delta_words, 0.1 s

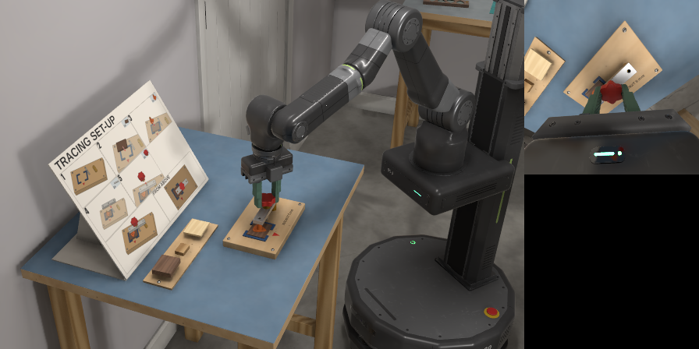R 14 952 1341, 0 100 0, 88 0 48, 35. Base. Camera 1030, 0 55 84, 100 0 0

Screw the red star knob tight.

R down 1 cw 29 close 8 B500500500
